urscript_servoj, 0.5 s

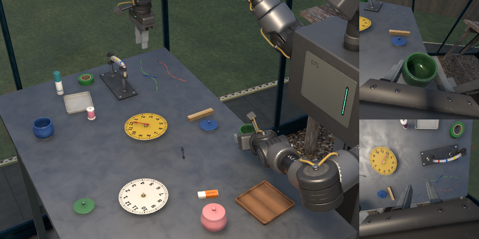R joints -21 132 8 85 -69 39 105, 455 -601 234, 8 0 -100, 0 -100 0, 36. L joints 88 13 -110 120 -13 -2 -102, 315 -137 62, -30 -82 -50, -94 34 0, 73. Torso joints 633. Camera 1215 994 1244, -39 -69 -61, -86 51 -3
servoj([-0.3619, 2.3056, 0.1396, 1.4871, -1.2088, 0.6851, 1.8362]) # right
rq_move(172) # right
servoj([1.5384, 0.2186, -1.9130, 2.0876, -0.2327, -0.0344, -1.7761]) # left
rq_move(86) # left
set_torso([0.633])

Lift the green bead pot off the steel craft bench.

servoj([-0.3627, 2.3077, 0.1398, 1.4844, -1.2092, 0.6876, 1.8348]) # right
servoj([1.7023, 0.0878, -1.7824, 1.9267, -0.2930, -0.0441, -1.4861]) # left
rq_move(109) # left
